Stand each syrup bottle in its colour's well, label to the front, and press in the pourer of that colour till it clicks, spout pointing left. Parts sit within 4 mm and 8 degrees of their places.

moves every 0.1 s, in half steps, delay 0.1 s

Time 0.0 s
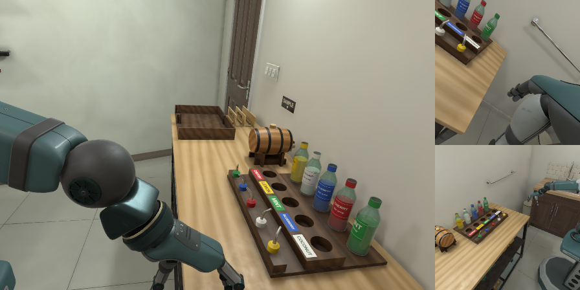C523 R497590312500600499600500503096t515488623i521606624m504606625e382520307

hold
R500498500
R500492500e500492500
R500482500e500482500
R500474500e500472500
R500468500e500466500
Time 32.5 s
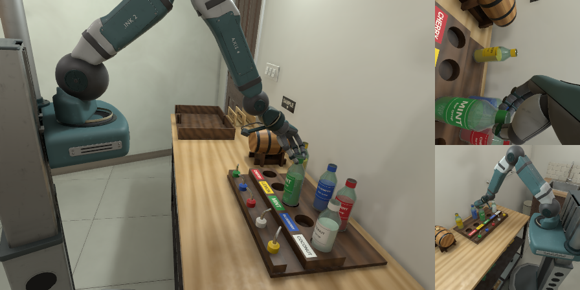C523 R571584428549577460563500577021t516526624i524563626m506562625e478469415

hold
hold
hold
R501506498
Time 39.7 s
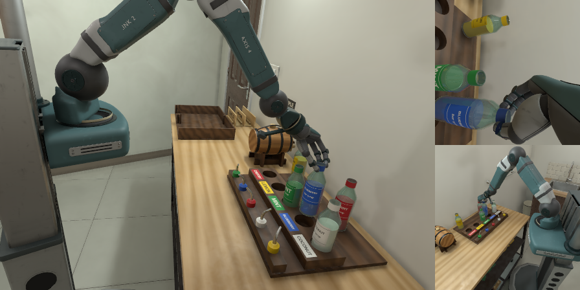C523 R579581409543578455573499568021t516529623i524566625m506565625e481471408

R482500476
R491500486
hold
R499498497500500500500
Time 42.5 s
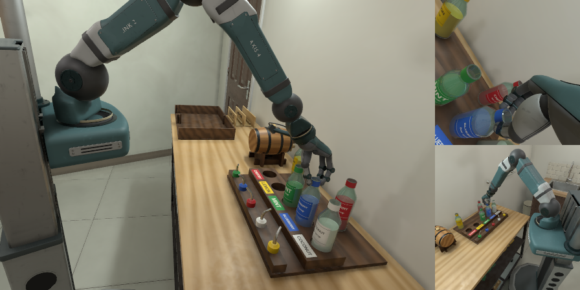C523 R576589403506597478596500528020t515529624i524564625m506564625e484474403

R501498498508512501500
hold
hold
hold
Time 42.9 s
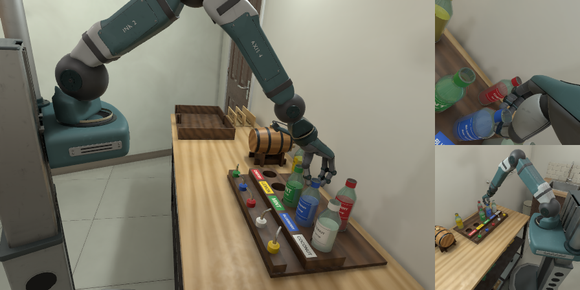C523 R577589402504599483598500520020t515529624i524564625m506564625e485475402

R499504502
R499512502t500512496i499495498m500494498
R499510502t500504499i500498499m500498499
Rt500499500i500501500m500501500
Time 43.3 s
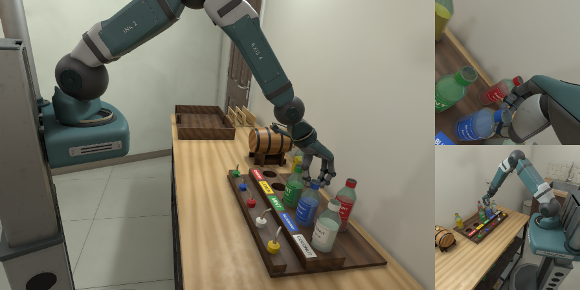C523 R577591402504599483598499521021t515529624i524564625m506564624e485475403

Rt500497500i500503500m500503500
Rt500496500i500505500m500505500
Rt500491500i500509500m500509500
Rt500491500m500507501
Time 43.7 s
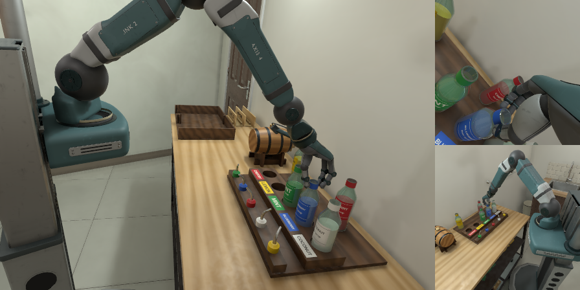C523 R576591403504599483598500521029t515524624i524569625m506569624e485476403

Rt500495500
Rt500499500i500501500
hold
Rt500501500
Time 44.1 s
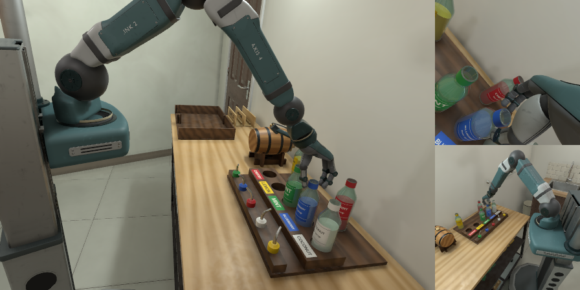C523 R576591403504599483598500521041t515518624i524575625m506574625e485476403

hold
hold
R499484502
R502466505500498500500
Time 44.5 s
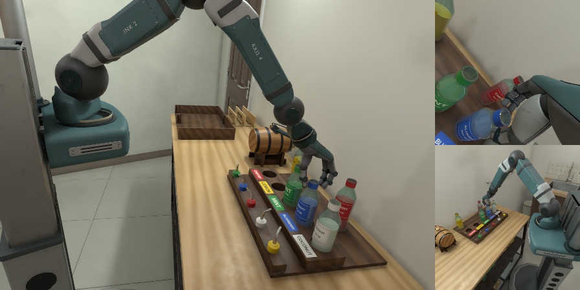C523 R576591403504599483598500521041t515519624i524574625m506574625e485476403

R516452513492488499500
R536450523482474495500
R563466535472458489500
R580488544462446483500
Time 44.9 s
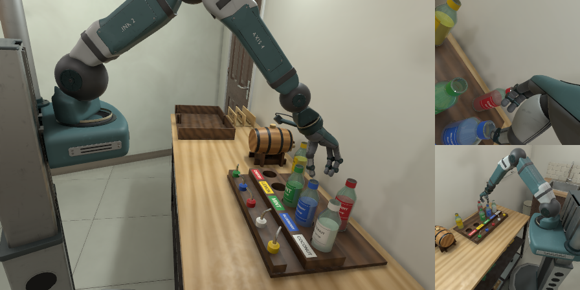C523 R580582405507597478596500529041t515519624i524574625m506574625e483473404

R583504545458444475500
R573512539460450471500
R550512530469464475500
R530510518479478481500
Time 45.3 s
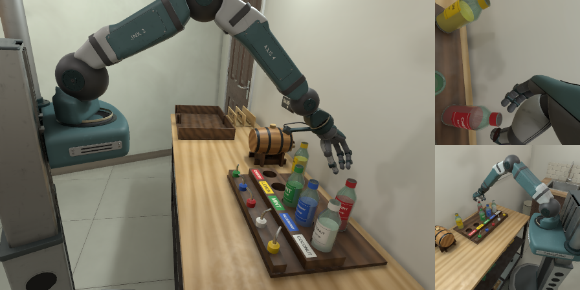C523 R597581412532585459578500562041t515519624i524574625m506574625e489481408

R513504510489488489500
hold
hold
hold
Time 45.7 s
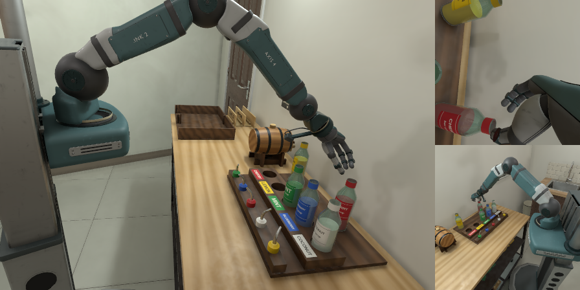C523 R602582415544578455571500571041t515519624i524574625m506574625e491484410

hold
R505510493500502500500
R510522487
R516534481500504500500
R519536478500504500500t500505500i500496500m500496500
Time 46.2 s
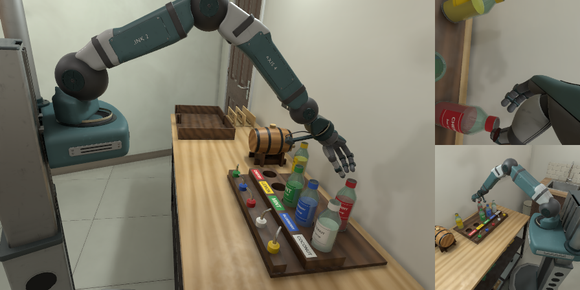C523 R603585413544578455572500570041t515519624i524574625m506574625e492486409

R517534479500504500500
R513526484t500501500i500501500m500499500
R507514492501502498500t501505499i500498500m500497499
Rt500499500i500501500m501500500
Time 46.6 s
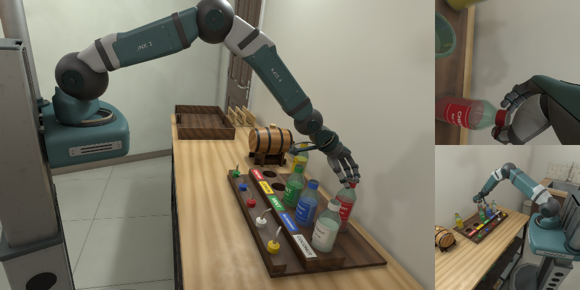C523 R606591409542578454573500568034t515523624i524572625m506571625e496492408

Rt501506499i500497500m500496499
Rt500503500i500496500m500496500
Rm500496500
Rt500497501i500496501m500496501
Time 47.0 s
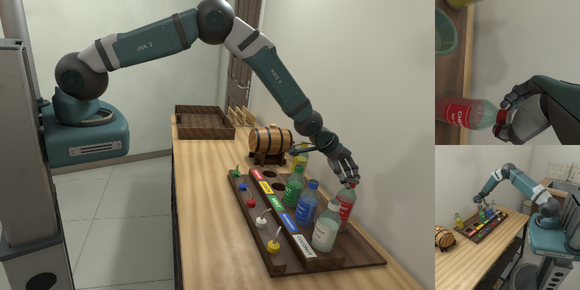C523 R606592409543578454573500568028t515526624i524570625m506568625e496493408

Ri500496500m500496500
Ri500495500m500495500
Ri500494500m500495500
Ri500495500m500501500
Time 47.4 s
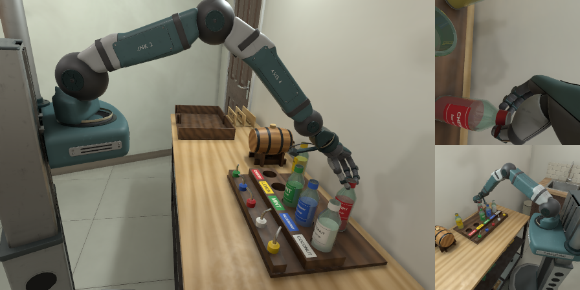C523 R606592409543578454573500568025t515523625i524564625m506563626e496493408

Rt500505499i500499499m500499499
Rt501513497i499497498m500496498
Rt501519495i499494497m500492497
Rt501513497i499493498m500493498
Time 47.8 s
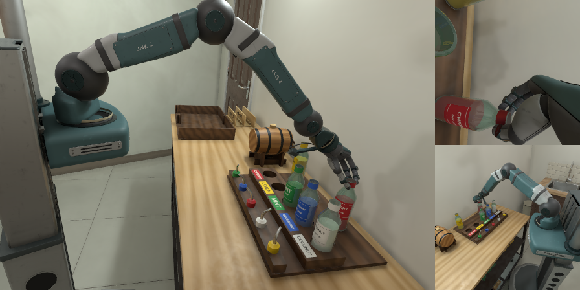C523 R606592409543578454573500568022t515526624i524563625m506562625e496493408

hold
Rt501513497m499493497
hold
Rt501514497
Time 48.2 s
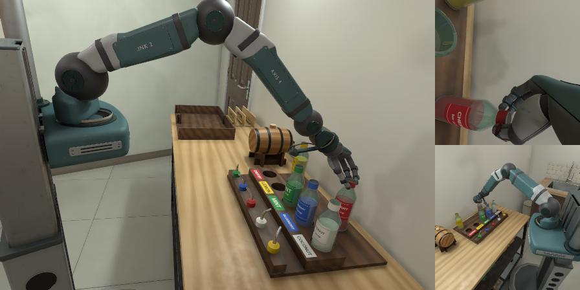C523 R606592409543578454573500568021t515526624i524563625m506562625e496493408

Ri498493498m500493497
R500496500t501515496
R500492500i499492498
R497482503
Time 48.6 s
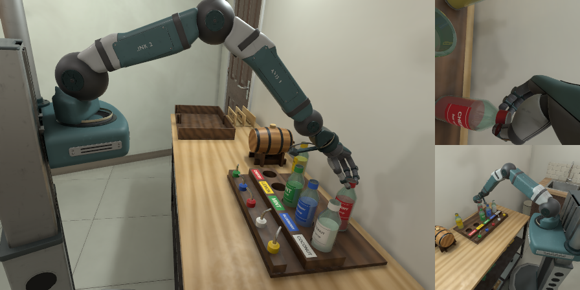C523 R606592409543578454573500568021t516526624i524563625m506562625e496493408

R493470508500498500500t501517495i499491497m500492496
R484462519500496500500t501518495i498491497m500491496
R475458531500494500500
R467460547500492500500
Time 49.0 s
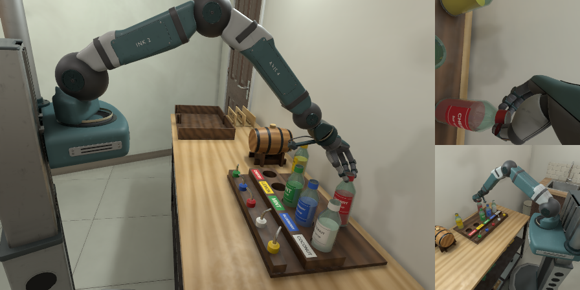C523 R604586412543578455572500569021t516526624i524562625m507561625e494489408

R456466562500490500500
R448476574500488500500
R444484579500486500500
R442492583500486500500
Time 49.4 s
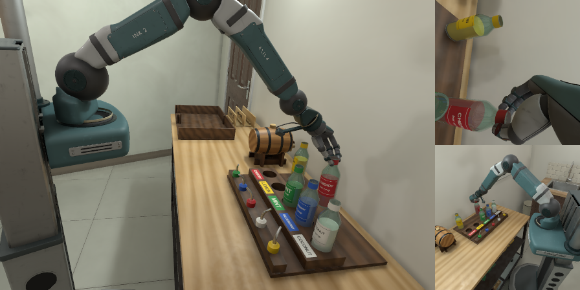C523 R595580425547578458567500575021t516526624i524562625m507561625e488480413

R443498585499484502500
R443498587499484502500
R441498586500484500500
R439498586500484500500
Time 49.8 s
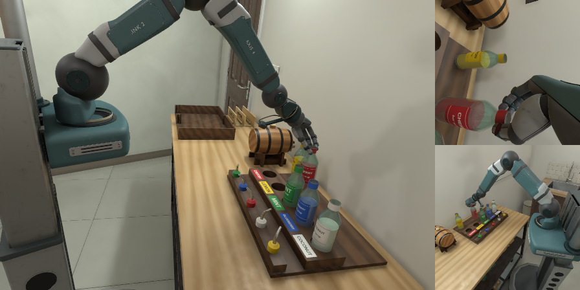C523 R584580443551578464558500582021t516526624i524562625m507561625e483475419

R440498584500484500500
R440500584500482500500
R441500580500484500500
R445500571500486500500
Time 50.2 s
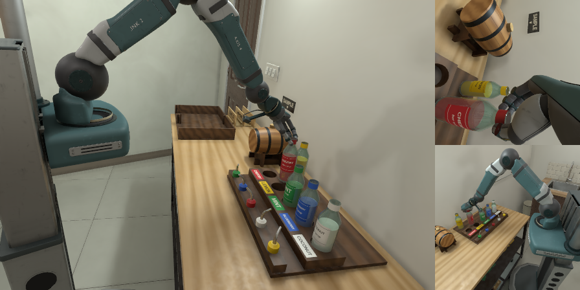C523 R572580460555578470547500588021t516526624i524562625m507561625e478472426

R451502560500486500500
R462502548500490500500
R474502535500492500500t499518495
R482500523
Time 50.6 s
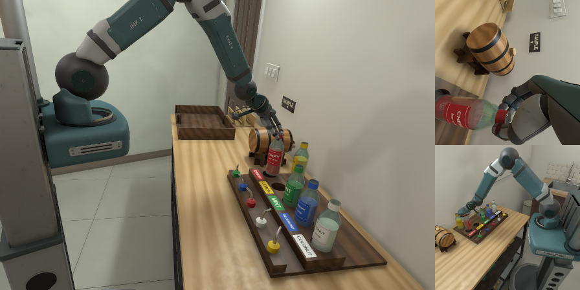C523 R563581472558578475539500592021t516526624i524562625m507561625e474470431

R489500511
hold
R497496501500500500500
hold
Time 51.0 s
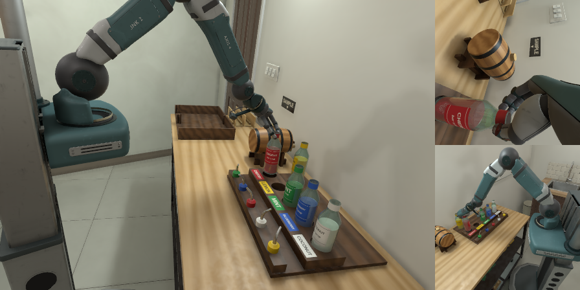C523 R561581474558578476538500592021t515526624i524562625m507562625e473470432

hold
R500500500
R500502500
R498504499
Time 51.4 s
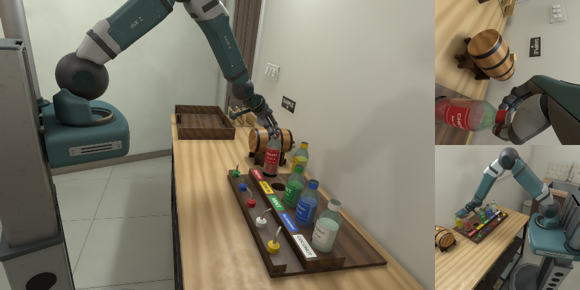C523 R561582474558578476538500593021t515526624i524562625m507562625e473470432

R498504499
R498506499
R500506500
R500506500
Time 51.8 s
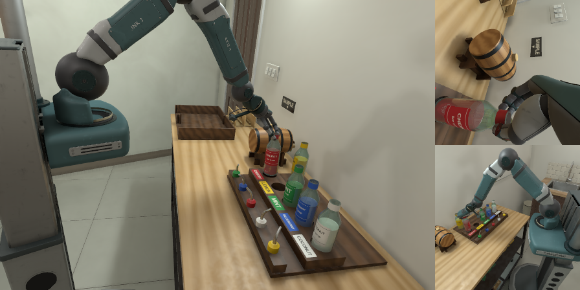C523 R561583474558578476538500593021t515526624i524562625m507562625e474471432

R498506499
R499506497
hold
R500500500
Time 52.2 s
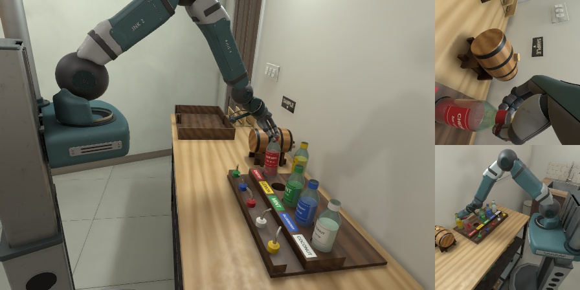C523 R561585474558578476538500593021t515526624i524562625m507562625e475472433

hold
hold
R501504496501502503500
R504510495503508508500
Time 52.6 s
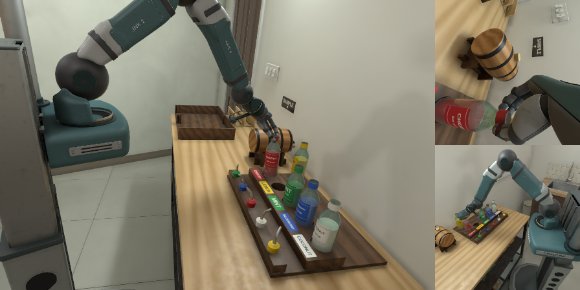C523 R561585474558578476538500592021t515526624i524562625m507562625e475472433

R508508497512522524500
R510502497520536538500t501518495m499491496
R510498495526548542500
R508498495531556542500
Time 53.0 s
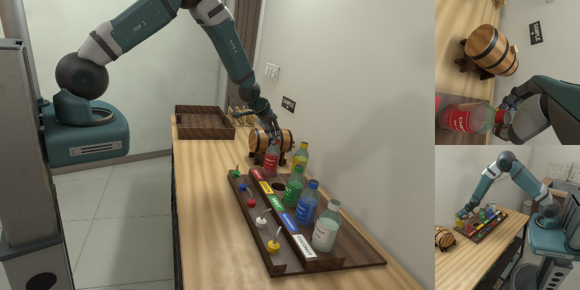C523 R562587473537590476554500584021t515526624i524562625m507561625e476473433

R508498495535560537500
R508498495537562532500
R507500492539564526500
R505502491537560521500
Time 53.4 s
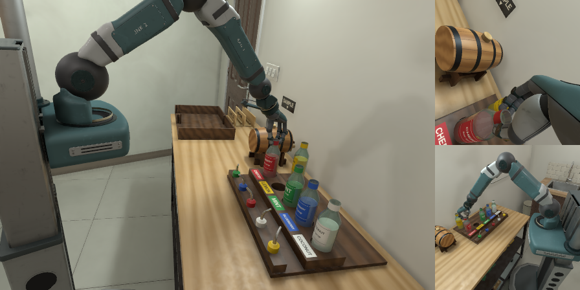C523 R563588473505600492585500553020t515526624i524561625m507561625e479475431

R503502493531548514500
R500500494522534509500
R499500497512518502500
hold
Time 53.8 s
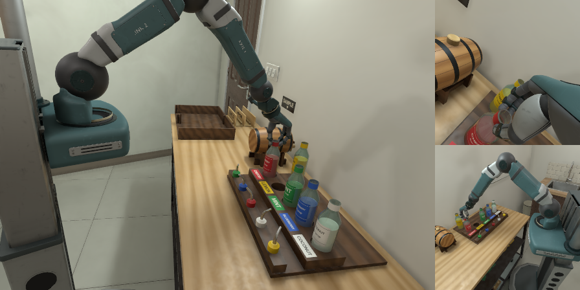C523 R563589472497599512597500525020t515526624i524561625m506561625e480476430

R500498500500500500500
hold
hold
R497504501
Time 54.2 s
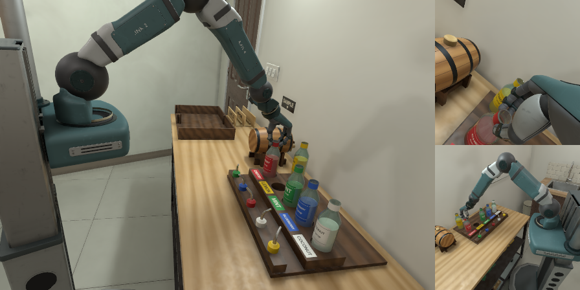C523 R563589472497599512597500524020t515526624i524561625m506561625e480476430

R497512501t501513497i499495499m499494498
R497510501t500505499i500498499m500498499
R499502502t500499500i500501500m500501500
Rt500497500i500503500m500503500
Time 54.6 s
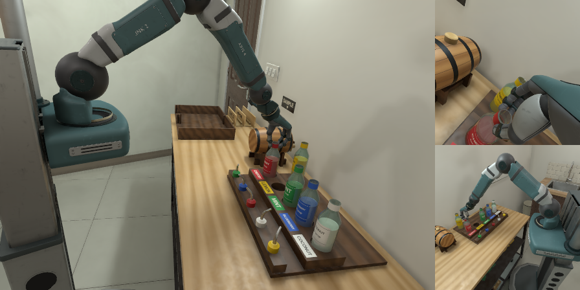C523 R563591472497599512597500524021t515525624i524562625m506562625e481477430

Rt500495500i500505500m500505500
Rt500491500i500512500m500512500
Rt500496500i500511500
Ri500506500m500506501
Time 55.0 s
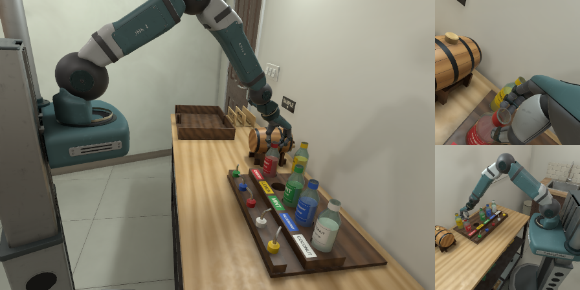C523 R563591472497599512597500524037t515519624i524571625m506571625e481477430

hold
hold
hold
hold
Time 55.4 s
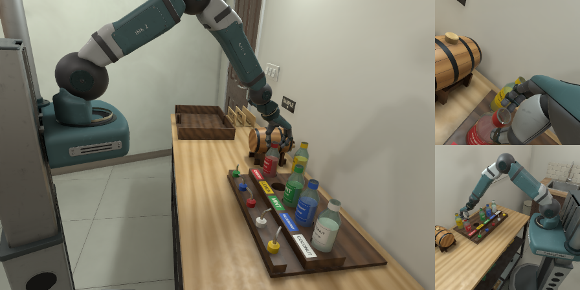C523 R563591472497599512597500524041t515519624i524575625m506574626e481477430

R500486500
R503472499500502500500
R510454495504506501500
R522448493510514502500
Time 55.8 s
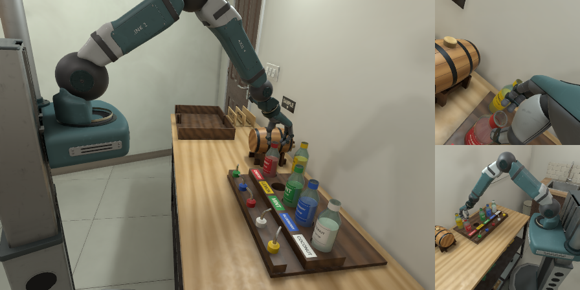C523 R563587472497599513597500523041t515519624i524575625m506574626e480475430

R548460493521532502500
R568482490533546504500
R579500490540552501500
R578506487542550497500
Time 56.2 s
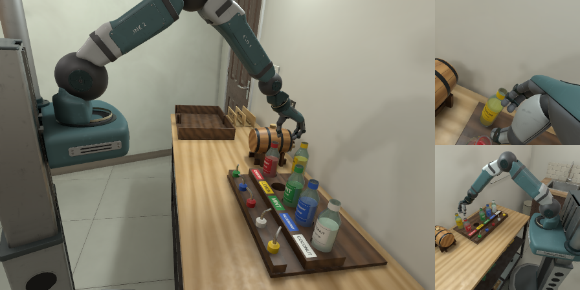C523 R574580471500595530600500499041t515519624i524575625m506574626e480475427

R569510488543546493500
R558512488540540490500
R542512493532528489500
R526508495521516491500
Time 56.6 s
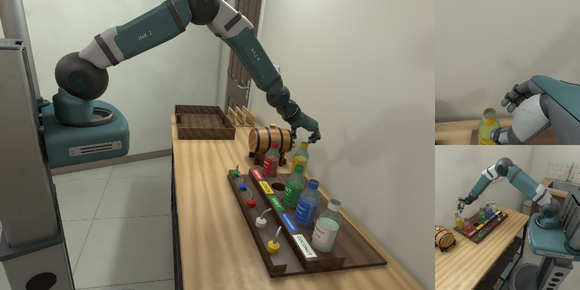C523 R588582470518582554595501468041t515519624i524575625m506574626e487482426

R510502495510508495500
R503500497
hold
hold
R502510507
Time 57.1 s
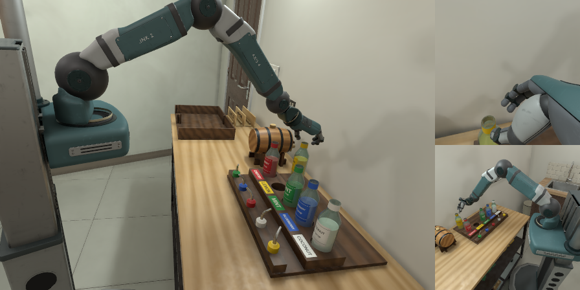C523 R591582470523578559593500463041t515519624i524574625m506574626e488485426

R505520515500498500500
R508532524500496500500
R510538530500496500500t500505500i500495500m500496500
R509534527i500498500m500497499
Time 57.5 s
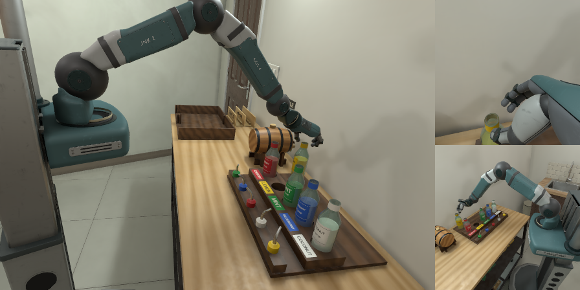C523 R592586472522578559593500464041t515519624i524574625m506574626e490488428

R508524518500498500500i500497500m500497500
R503512508t501506499i499497500m500497499
Rt500499500i499500500m501500500
R500500500t500499500i500499500m501500500
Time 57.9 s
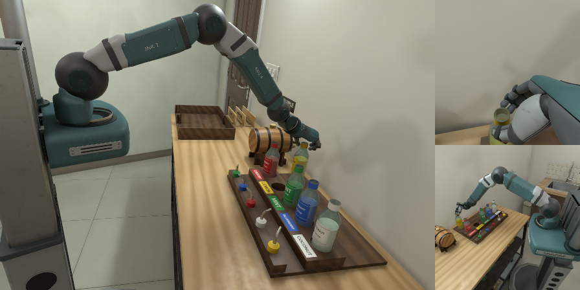C523 R593592477521578559594501466031t515524624i524570625m506570625e492494430

Rt500503500i501495500m500496500
Rt500504500i501495500
Rt500504500i500495500m499495500
Rt500498500i500495500m500496500
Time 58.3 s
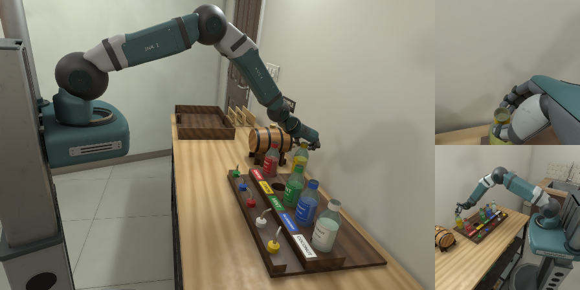C523 R593592477521578559594500466025t515526624i524566625m507567625e492494430

Ri500495500m500495500
R500500500t500505499i499499499m500499499
Rt501514497i499498498m500498498
Rt502520495i499495498m500495498
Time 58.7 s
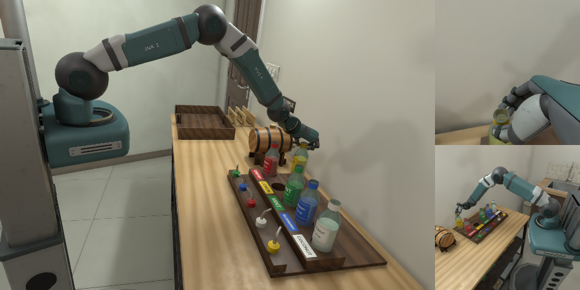C523 R593592477521578559594500466024t515524624i524563626m506563625e492494430

Rt502518495i499492498m500493497
Ri499491497m499492497
Rm499491497
Ri498491497
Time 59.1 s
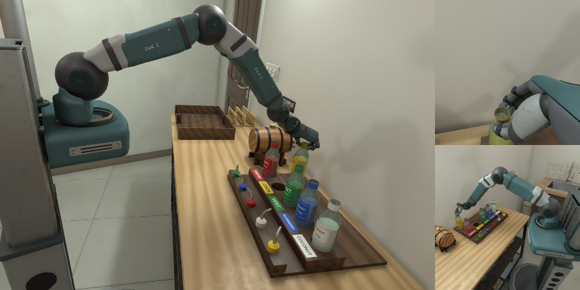C523 R593592477521578559594500466021t516529624i524565625m507565625e492494430

Ri498491498m500492497
hold
R500496500
R500492500
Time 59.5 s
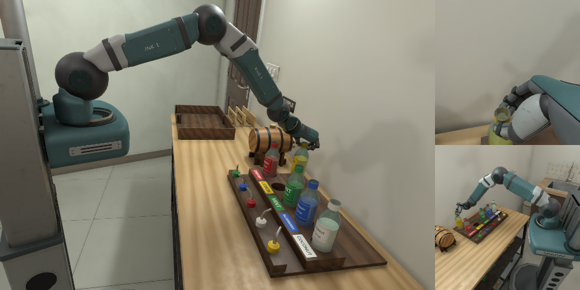C523 R593592477521578559594500466021t516528624i524564625m506564625e492494430

R497482497
R491470490
R479460477501502498500
R469454464501504498500
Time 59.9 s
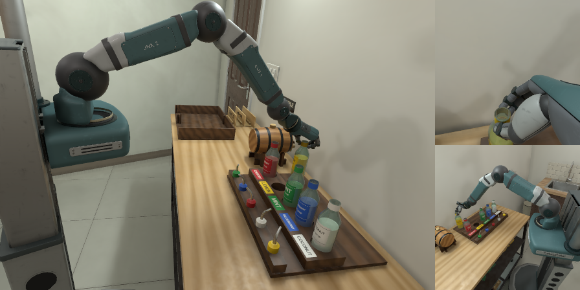C523 R593590476521578559594500466021t515528624i524564625m506564625e491491429

R457460451500504500500
R446468440500506500500
R439482431500508500500
R436490428500508500500
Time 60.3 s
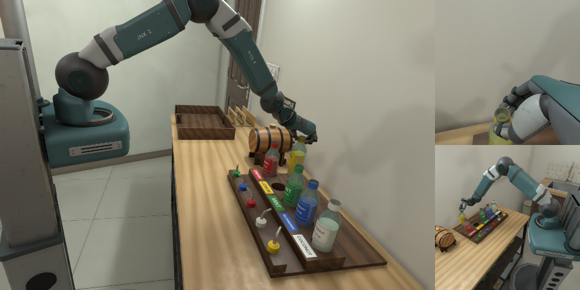C523 R586582468523578558593500463021t515528624i524564625m506564625e485480425

R438498433499508502500
R446502440499508502500
R455502455
R468502466500504500500
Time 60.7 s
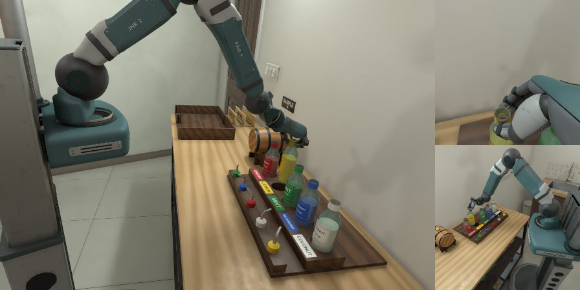C523 R572581452527578557590500457021t515528624i524564625m506564625e480471419

R480500479
R489500489
hold
R499498497500500500500
